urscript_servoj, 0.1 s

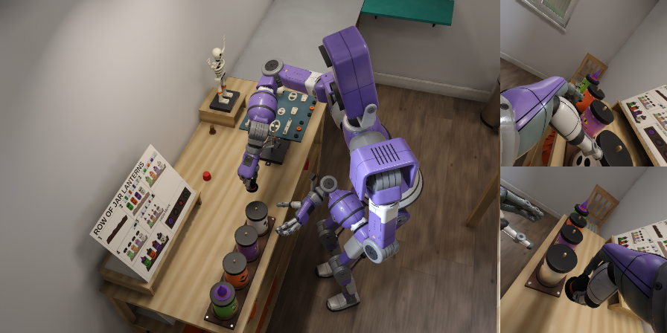R joints 94 58 -93 126 58 -49 28, 413 -103 189, -1 -2 -100, 67 75 -2, 16, tips 16 25 124, 16 67 125, 6 45 63, -10 42 56. L joints 15 21 -67 124 110 97 -25, 342 61 163, 90 -24 -37, -26 -97 0, 96, tips 15 9 124, 21 -103 125, 4 -103 125, -12 -103 121. Torso joints 479. Base. Camera 560 935 1552, -9 -63 -77, -98 21 -6
servoj([1.6411, 1.0149, -1.6231, 2.1921, 1.0064, -0.8516, 0.4817]) # right
rq_move(213) # right
set_thumb([0.016, 0.025, 0.124]) # right
set_index([0.016, 0.067, 0.125]) # right
set_middle([0.006, 0.045, 0.063]) # right
set_ring([-0.010, 0.042, 0.056]) # right
servoj([0.2646, 0.3626, -1.1772, 2.1595, 1.9176, 1.6964, -0.4308]) # left
rq_move(0) # left
set_thumb([0.015, 0.009, 0.124]) # left
set_index([0.021, -0.103, 0.125]) # left
set_middle([0.004, -0.103, 0.125]) # left
set_ring([-0.012, -0.103, 0.121]) # left
set_torso([0.479])
set_base([0.000, 0.000, 0.0000])

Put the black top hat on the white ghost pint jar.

servoj([1.6208, 0.8186, -1.5932, 2.1741, 0.8719, -0.9886, 0.7189]) # right
rq_move(254) # right
set_thumb([0.016, 0.039, 0.121]) # right
set_index([0.017, 0.054, 0.122]) # right
set_middle([0.007, 0.045, 0.063]) # right
servoj([0.2648, 0.3636, -1.1775, 2.1603, 1.9177, 1.6956, -0.4304]) # left
set_base([0.000, 0.000, 0.0001])
